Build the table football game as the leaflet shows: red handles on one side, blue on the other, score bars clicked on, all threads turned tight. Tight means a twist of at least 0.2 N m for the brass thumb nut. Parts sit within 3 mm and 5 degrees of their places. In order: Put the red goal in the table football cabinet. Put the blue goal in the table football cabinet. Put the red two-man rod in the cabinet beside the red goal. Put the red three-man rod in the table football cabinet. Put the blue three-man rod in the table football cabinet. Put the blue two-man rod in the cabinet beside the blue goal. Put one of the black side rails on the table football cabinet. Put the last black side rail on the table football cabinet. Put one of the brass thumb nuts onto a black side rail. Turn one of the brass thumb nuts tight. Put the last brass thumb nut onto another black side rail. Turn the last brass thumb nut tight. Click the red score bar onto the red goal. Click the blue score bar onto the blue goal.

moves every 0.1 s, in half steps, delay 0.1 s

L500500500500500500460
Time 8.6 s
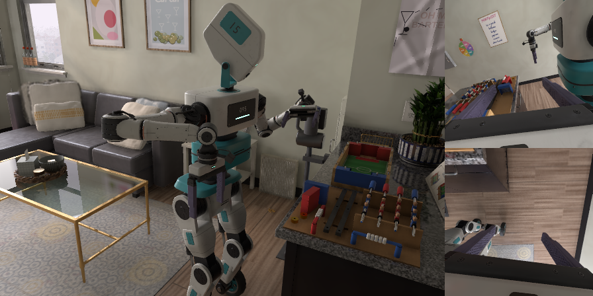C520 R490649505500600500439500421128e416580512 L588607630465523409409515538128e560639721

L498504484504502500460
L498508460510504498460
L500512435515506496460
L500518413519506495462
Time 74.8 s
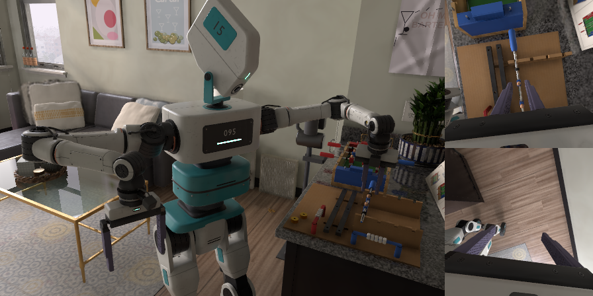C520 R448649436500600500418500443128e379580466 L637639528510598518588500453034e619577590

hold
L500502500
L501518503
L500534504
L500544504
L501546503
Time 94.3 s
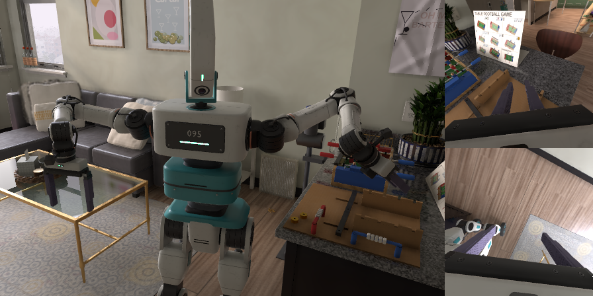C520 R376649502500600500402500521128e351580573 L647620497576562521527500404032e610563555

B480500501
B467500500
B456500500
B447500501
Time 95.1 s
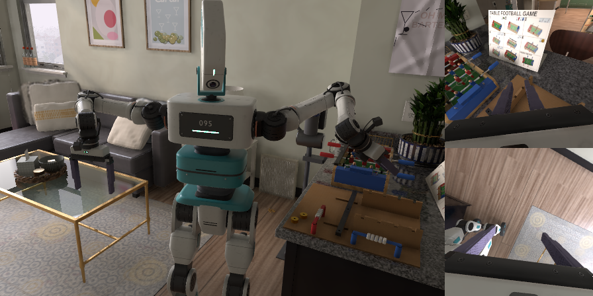C520 R384649537500600500402500521128e358580604 L655620534576562521528500404032e617563589

B450500500
L499500497 B459500500
B470500501
B482500501
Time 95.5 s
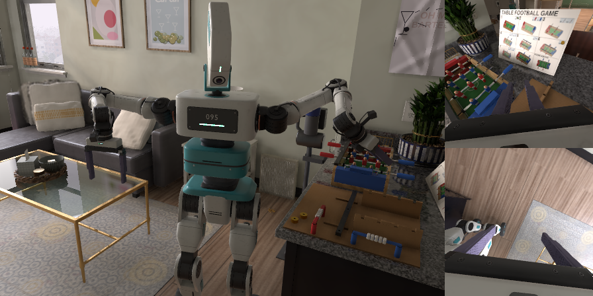C520 R389649558500600500402500521128e362580626 L660620556576562521528499404032e622563611

B494500501
B500500506
B501500516
B500500527
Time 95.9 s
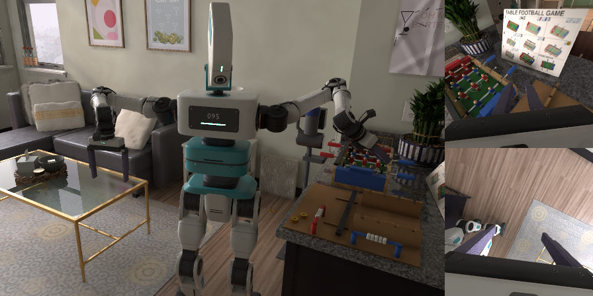C520 R391649557500600500402500518128e363580627 L661620561575562523530500405032e623563619

L502500505 B500500536
R501500498 B499500545
B499500553
B500500560
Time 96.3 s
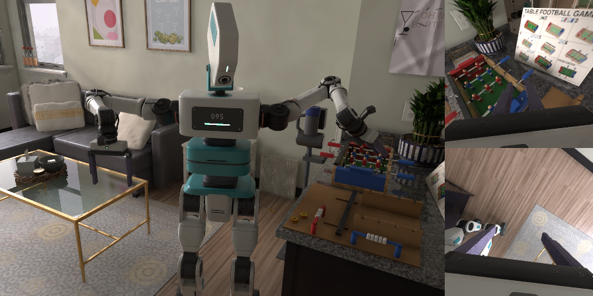C520 R399649543500600500400500505128e362581608 L667620585571562533543500410032e620562636

B500500566
R501500498 L500500500 B500500571
B500500575
L499500502 B500500577
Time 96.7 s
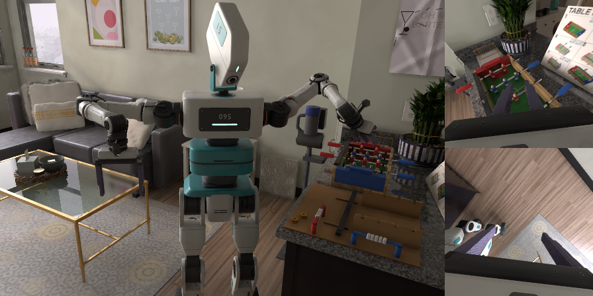C520 R416649523500600500401500483128e365581578 L668620622562562548561499421032e611562661

B500500578
L500500500500498500500 B500500577
B500500575
B500500572
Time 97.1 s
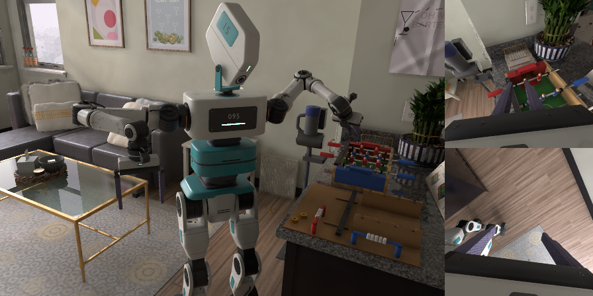C520 R440649505500600500408500460128e377581547 L661620662549562562579499438032e596563686

B500500569
B500500563
B500500556
B500500548
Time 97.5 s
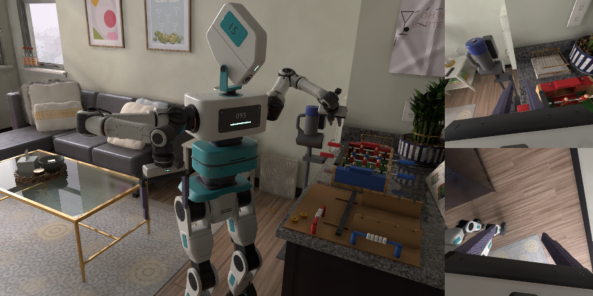C520 R461649495500600500418500443128e392581524 L647620692535562570589499455032e579562704

B500500540
R497500501 L501500498 B500500531
B500500521
L501500498 B500500511
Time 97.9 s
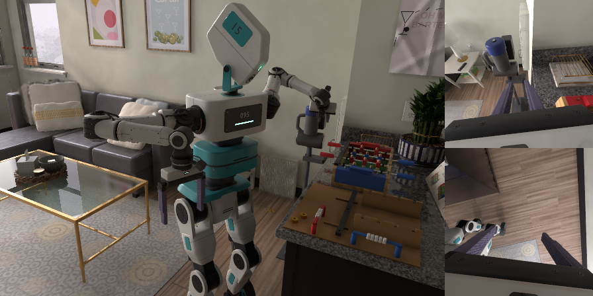C520 R473649492500600500424500435128e401581514 L638620707528562573593499464032e570563712

L501500498500502500500
hold
hold
R500500500
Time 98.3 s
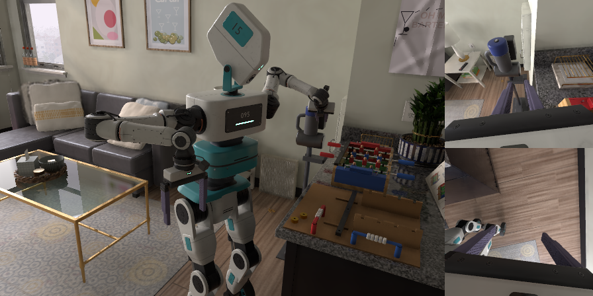C520 R473649492500600500425500434128e401581514 L638620707529562573593499464032e569563712

hold
hold
L515500476499514502500
L531502448497530501500
L543504425495542502500
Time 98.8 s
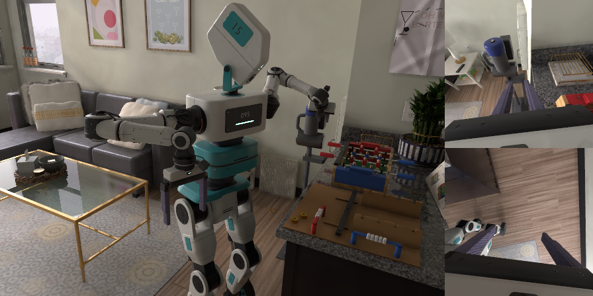C520 R473649492500600500425500434128e401581514 L640620704534563570590500457032e569563712

L550504408496552505500
L556504400497556503500
L556504395495556502500
L550504393496556505500e524520499
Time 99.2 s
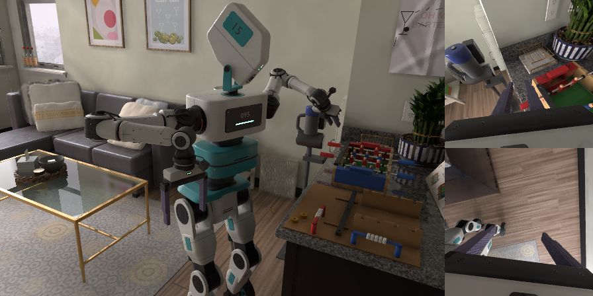C520 R473649492500600500425500434128e401581514 L653621680558566547563500422032e575565711

L543506388496556505500
L534506386496556505500
L524506384498556506500
L514506382498556506500
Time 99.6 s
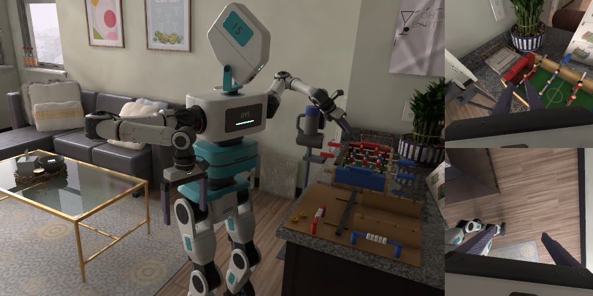C520 R473649492500600500425500434128e401580514 L660622658569569522530500405032e580568711

L503506382498556506500
L491506383498554506500
L480506383499554506500
L471508385501554507500
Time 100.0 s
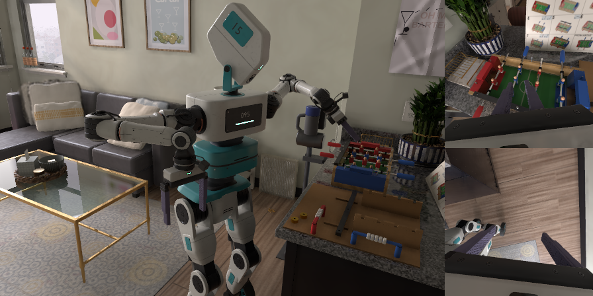C520 R473649492500600500425500434128e401580514 L660623632569572492489500401032e587571708

L465508389500554504500
L455508392500552504500
L447508395502552505500
L440510401502552505500
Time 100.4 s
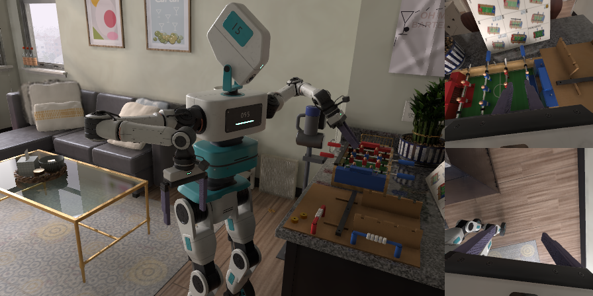C520 R473649492500600500425500434128e401580514 L649625604555576465445501416032e599576702

L433510406502554505500
L426508408502556505500
L427510410505556504500
L440512407505556504500
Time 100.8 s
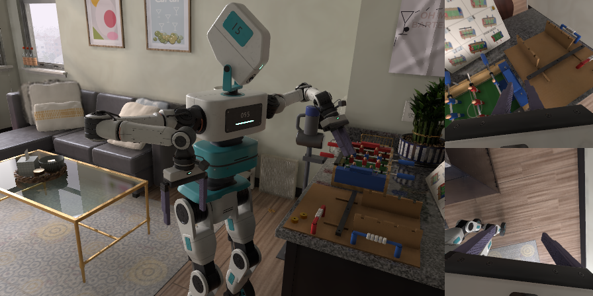C520 R473649492500600500425500434128e401580514 L634627583534579448416501446032e610583693

L454512400505558504500
L469512395506560502500e563558403
L478512393506560501500
L482512394504560500500
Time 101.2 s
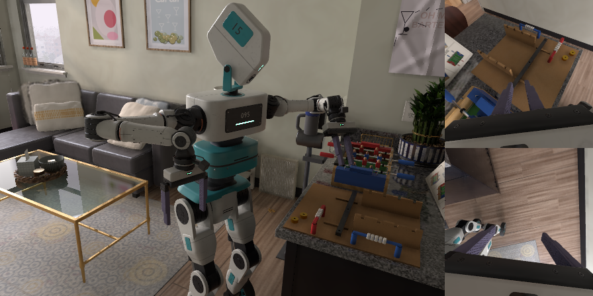C520 R473649492500600500425500434128e401581514 L627630563510581443401500483032e621593678

L481516396504560500500
L483516397505560498500
L483522403505558498500
L486544426503544497500
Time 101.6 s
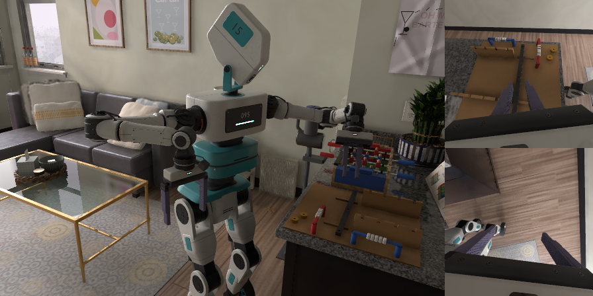C520 R473649492500600500425500434128e401581514 L622634537480584450406499535032e629603642

L494566454502528496500
L499566478499512497500
L501552494498502499500
L502534501
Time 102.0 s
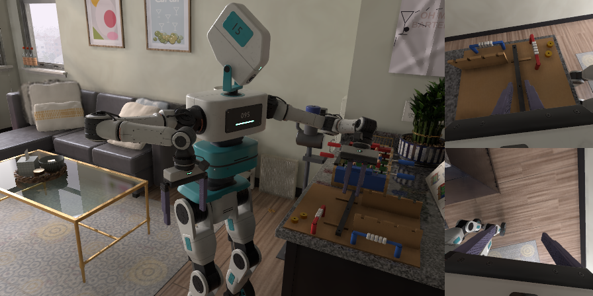C520 R473649492500600500425500434128e401581514 L621646531475585454412499547032e628607634

L502518501
L502508501
hold
hold
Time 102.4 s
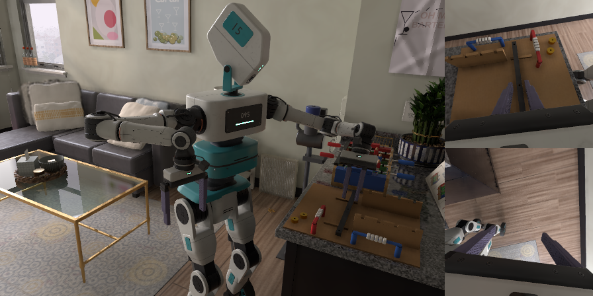C520 R473649492500600500425500434128e401581514 L621650531475585453412500547032e628609635

hold
L498516495
L496532489
L496540489
L495540491
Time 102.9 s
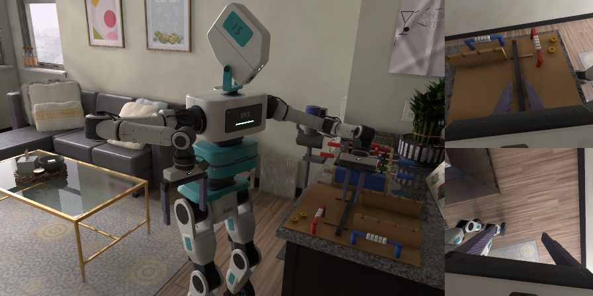C520 R473649492500600500425500434128e401581514 L621654530475585453412500547032e627612634

L496534494
L499526497501500498468
L499512497
hold
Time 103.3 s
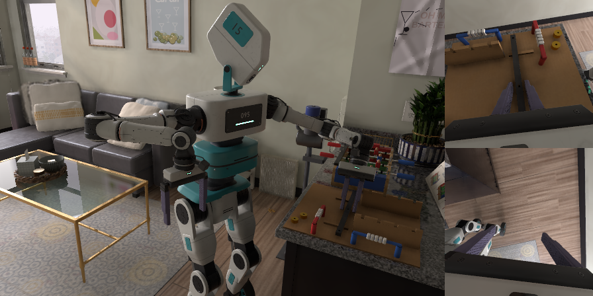C520 R473649492500600500425500434128e401581514 L620661528475585453412500547032e626614634

hold
hold
hold
L502496501
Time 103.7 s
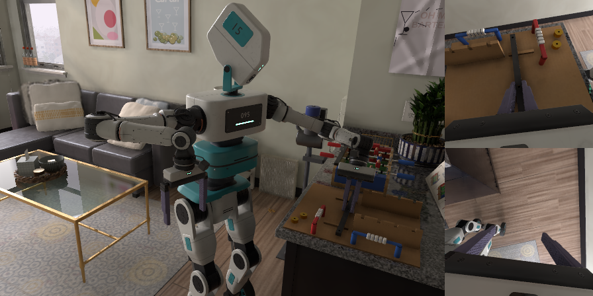C520 R473649492500600500425500434128e401581514 L620661528476585453412500547018e626614634

L502472501
L500440500
L500414500
L502400501500498500500
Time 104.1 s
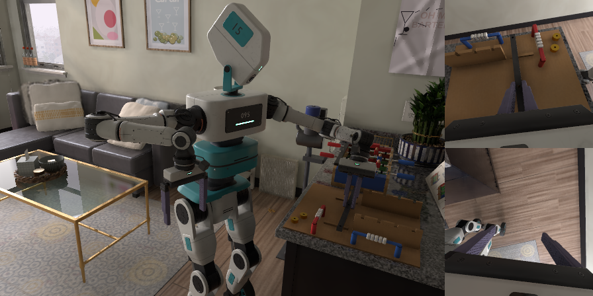C520 R473649492500600500425500434128e401581514 L620655528476585453412500547017e627611633

L512404512500486500500
L528418525500470500500
L545448541499454502500
L557478550499442502500
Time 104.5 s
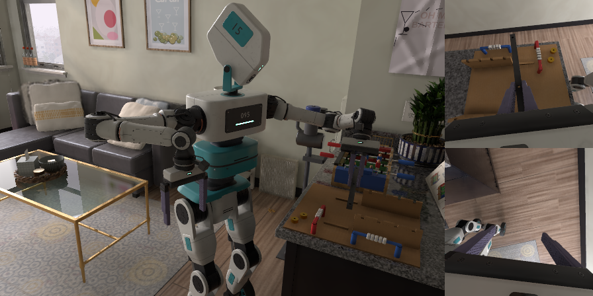C520 R473649492500600500425500434128e401581514 L623634531482585451407501536017e629603635

L562490555500438500500
L561492556500436500500
L560492558500436500500
L560492558500436500500
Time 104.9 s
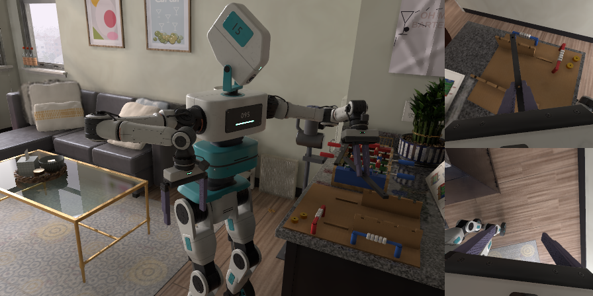C520 R473649492500600500425500434128e401581514 L638630545509585448401500483017e629600652

L562494559502436501500
L560494563502436501500
L560494563500436500500
L558494564500436500500
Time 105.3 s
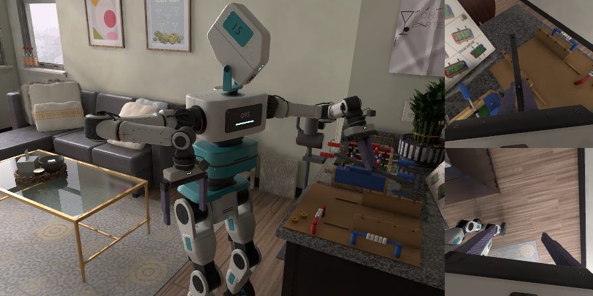C520 R473649492500600500425500434128e401581514 L651629559533585458421500438017e628598657

L558496564502436501500
L557496566501436498500e501492498
L555498565501436498500e502488494
L554498567500436500500e503494488
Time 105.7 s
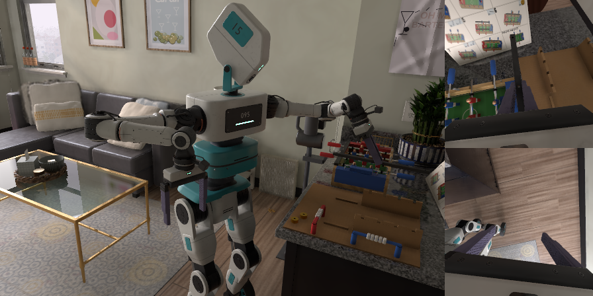C520 R473649492500600500425500434128e401580514 L663628571547585476455500411017e628597658

L552498566500436500500e503502482
L550498565500436500500e504498480
L550498567503436499500
L550498567503436499500e504490480
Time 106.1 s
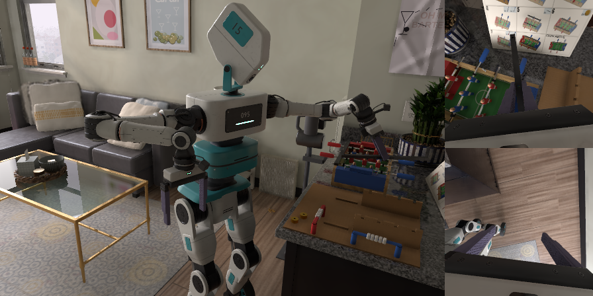C520 R473649492500600500425500434128e401581514 L676627588552585505510500400017e629596654

L548500566500438500500e504482480
L546500565500438500500e504476480
L544502565501436498500e505468478
L545500563501436498500e505472472
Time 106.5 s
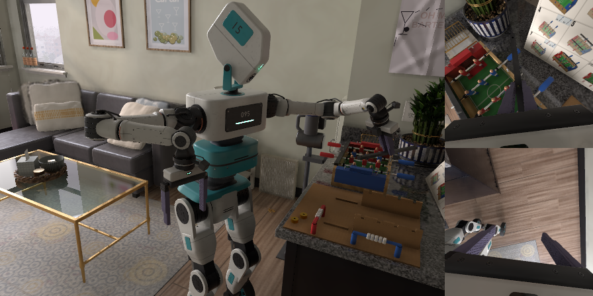C520 R473649492500600500425500434128e401580514 L687628603543585530556501417017e630590649

Re500504500 L543500562501440498500e502476464
L539506556501444498500e503484458
Re499492502 L527516538501462498500e502496470
L512528518501482498500
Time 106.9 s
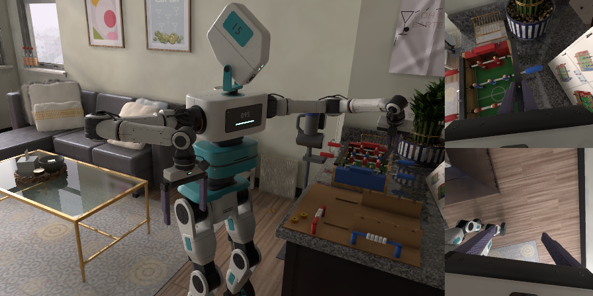C520 R473649492500600500425500434128e401579514 L696629616525585546587501450017e631587640

L504524506
L503516499
L501508498
hold
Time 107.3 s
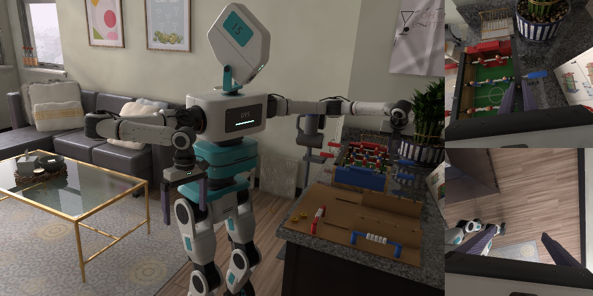C520 R473649492500600500425500434128e401580514 L697633617524585548589500454017e631588640

hold
hold
L498510499498498499500
L498518499
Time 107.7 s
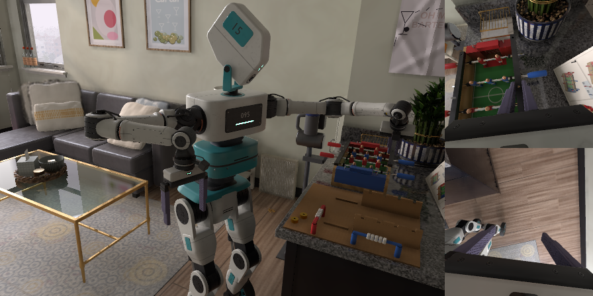C520 R473649492500600500425500434128e401580514 L696634617524585547589500455017e631589641

L498520499498500499500
L500520500
L500526500
L500532500
